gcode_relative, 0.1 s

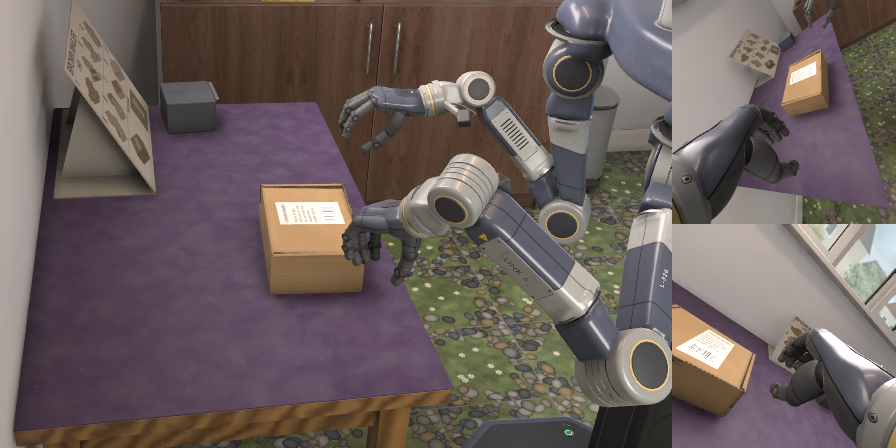R 449 -272 162, 62 0 -79, 79 1 62, 34, tips 15 22 125, 21 71 126, 4 71 126, -13 72 122, -27 74 110. L 488 185 185, 6 -11 -99, -46 88 -13, 40, tips 15 -19 125, 22 -75 125, 4 -75 125, -12 -74 122, -27 -76 109. Base. Camera 752 1215 876, -16 -85 -51, -99 14 7

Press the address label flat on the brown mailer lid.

T1 G91 G1 X-0.1 Y0.3 Z0.1 A0.0 B0.0 C0.0 S34.8
T2 G91 G1 X-3.9 Y17.1 Z2.8 A-0.3 B-0.2 C0.9 S40.5
